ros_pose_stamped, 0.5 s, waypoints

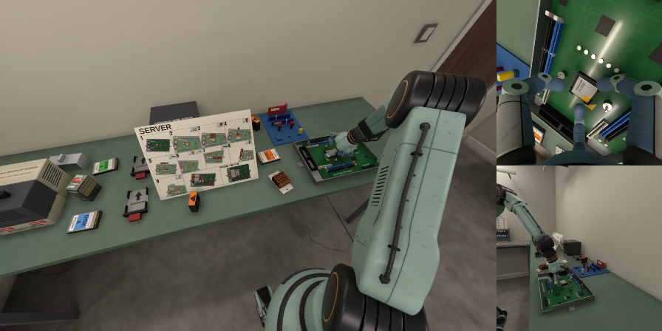R 514 -362 33, 41 5 -91, -91 11 -40, 48, tips 0 -30 133, 28 20 134, -27 15 133. Base. Camera 43 189 695, 59 -17 -79, -27 -96 0
pose: {position: {x: 0.5137, y: -0.3616, z: 0.0328}, orientation: {x: -0.655, y: 0.726, z: -0.121, w: 0.170}}
gripper: {position: 0.0478}
thumb: {thumb_x: 0.0000, thumb_y: -0.0305, thumb_z: 0.1326}
index: {index_x: 0.0280, index_y: 0.0203, index_z: 0.1345}
middle: {middle_x: -0.0266, middle_y: 0.0153, middle_z: 0.1326}
base: {forward: 0.0000, left: 0.0000, turn_left: 0.000}

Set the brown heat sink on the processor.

pose: {position: {x: 0.5140, y: -0.3610, z: 0.0446}, orientation: {x: -0.655, y: 0.727, z: -0.121, w: 0.170}}
gripper: {position: 0.0452}
thumb: {thumb_x: 0.0000, thumb_y: -0.0304, thumb_z: 0.1326}
index: {index_x: 0.0264, index_y: 0.0155, index_z: 0.1326}
middle: {middle_x: -0.0263, middle_y: 0.0150, middle_z: 0.1326}
base: {forward: 0.0002, left: -0.0002, turn_left: 0.000}
